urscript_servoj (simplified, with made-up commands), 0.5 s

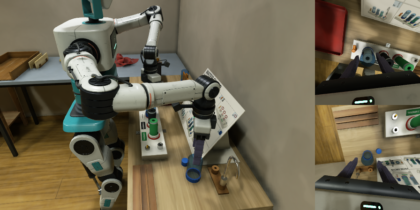R joints 93 72 -99 94 -89 84 -144, 448 -435 131, -1 0 -100, 24 97 0, 76. L joints 106 2 -111 110 -80 66 126, 308 -40 119, 0 0 -100, 40 -92 0, 66. Torso joints 393. Base. Camera 260 -941 648, 8 85 -52, 100 -9 0
right: servoj([1.6290, 1.2521, -1.7292, 1.6424, -1.5575, 1.4718, -2.5140])
right: rq_move(103)
left: servoj([1.8563, 0.0320, -1.9360, 1.9119, -1.3973, 1.1507, 2.2007])
left: rq_move(123)
set_torso([0.393])
set_base([0.000, 0.000, 0.0000])

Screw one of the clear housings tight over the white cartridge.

left: servoj([1.8583, 0.0296, -1.9365, 1.9119, -1.3949, 1.1509, 2.2403])
left: rq_move(159)
set_base([0.000, 0.000, 0.0002])
